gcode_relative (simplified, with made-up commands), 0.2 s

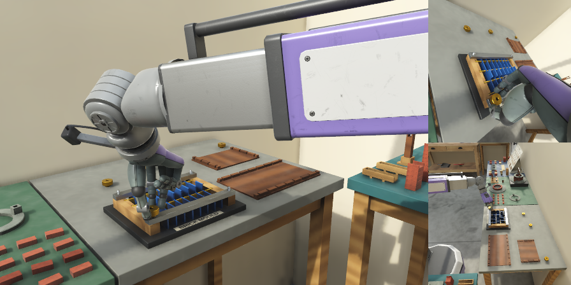R 627 239 58, -1 0 -100, 70 -71 -1, 26, tips 15 26 121, 23 67 123, 6 67 122, -8 28 65, -17 31 56. Base. Camera 68 440 337, 83 -48 -27, -51 -86 -1

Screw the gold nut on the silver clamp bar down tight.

G91 G1 X0.0 Y0.6 Z-0.2 A0.1 B0.0 C22.7 S29.2
M100 (index) 0.0 2.4 0.0
M100 (middle) 0.0 1.3 0.0
M100 (ring) -0.9 1.0 7.3
M100 (little) -1.4 0.0 7.7
